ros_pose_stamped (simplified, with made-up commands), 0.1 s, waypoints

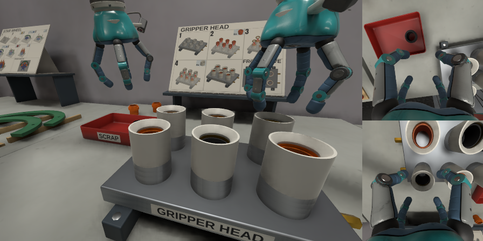R 426 49 170, 0 1 -100, 45 89 1, 76, tips 0 -45 123, 44 0 123, 0 44 123, -44 0 123. L 372 349 191, 20 5 -98, 77 -62 13, 69, tips 0 42 123, 42 0 123, 0 -41 123, -42 0 123. Base. Head 34 21. Camera 154 52 218, 78 52 -35, 56 -83 0
right_pose: {position: {x: 0.4260, y: 0.0494, z: 0.1702}, orientation: {x: -0.232, y: -0.973, z: -0.003, w: 0.000}}
right_gripper: {position: 0.0759}
right_thumb: {thumb_x: 0.0000, thumb_y: -0.0450, thumb_z: 0.1226}
right_index: {index_x: 0.0442, index_y: 0.0000, index_z: 0.1229}
right_middle: {middle_x: 0.0000, middle_y: 0.0443, middle_z: 0.1230}
right_ring: {ring_x: -0.0442, ring_y: 0.0000, ring_z: 0.1230}
left_pose: {position: {x: 0.3720, y: 0.3489, z: 0.1908}, orientation: {x: 0.894, y: 0.435, z: 0.100, w: 0.022}}
left_gripper: {position: 0.0690}
left_thumb: {thumb_x: 0.0000, thumb_y: 0.0415, thumb_z: 0.1230}
left_index: {index_x: 0.0417, index_y: 0.0000, index_z: 0.1228}
left_middle: {middle_x: 0.0000, middle_y: -0.0409, middle_z: 0.1226}
left_ring: {ring_x: -0.0416, ring_y: 0.0000, ring_z: 0.1231}
base: {forward: 0.0000, left: 0.0000, turn_left: 0.000}
head: {pan: 0.593, tilt: 0.359}

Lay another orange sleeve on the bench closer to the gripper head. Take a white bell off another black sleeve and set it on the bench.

right_pose: {position: {x: 0.4272, y: 0.0505, z: 0.1683}, orientation: {x: -0.239, y: -0.971, z: -0.005, w: -0.001}}
right_gripper: {position: 0.0754}
right_thumb: {thumb_x: 0.0000, thumb_y: -0.0452, thumb_z: 0.1226}
right_index: {index_x: 0.0446, index_y: 0.0000, index_z: 0.1230}
right_middle: {middle_x: 0.0000, middle_y: 0.0446, middle_z: 0.1230}
right_ring: {ring_x: -0.0445, ring_y: 0.0000, ring_z: 0.1230}
left_pose: {position: {x: 0.3995, y: 0.4188, z: 0.1721}, orientation: {x: 0.879, y: 0.457, z: 0.133, w: 0.028}}
left_gripper: {position: 0.0691}
left_thumb: {thumb_x: 0.0000, thumb_y: 0.0418, thumb_z: 0.1230}
left_index: {index_x: 0.0419, index_y: 0.0000, index_z: 0.1226}
left_middle: {middle_x: 0.0000, middle_y: -0.0412, middle_z: 0.1227}
left_ring: {ring_x: -0.0419, ring_y: 0.0000, ring_z: 0.1226}
base: {forward: 0.0007, left: -0.0001, turn_left: 0.001}
head: {pan: 0.582, tilt: 0.364}
